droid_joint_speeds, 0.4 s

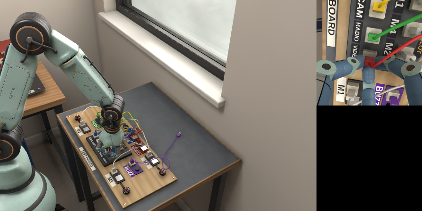R joints 40 13 130 22 37 -17, 250 -191 54, -1 16 -99, 75 -65 -11, 3, tips 0 -14 146, 10 8 144, -2 0 139. Torso joints 228. Base. Camera -310 -828 934, 64 46 -61, 59 -81 0

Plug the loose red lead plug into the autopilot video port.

[-0.03, 0.06, -0.09, -0.14, 0.12, 0.14, 1.00, 0.000, 0.000, 0.000, 0.000, 0.000, 0.000, 0.000, 0.000, 0.000, 0.000, 0.000, 0.000, 0.000]
